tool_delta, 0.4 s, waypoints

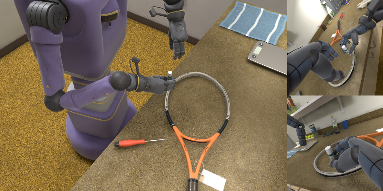R 99 688 624, 59 47 66, 77 -6 -64, 8, tips 16 29 105, 26 52 107, 7 52 107. L 121 611 705, 3 100 -4, -27 5 96, 44, tips 17 -10 105, 26 -70 106, 7 -70 106. Camera 777, 0 78 62, 100 0 0

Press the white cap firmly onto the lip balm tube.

R460520428475498515492t504534482i500476486m500486494 L479553490500500500501t500500500i500500500m500500500
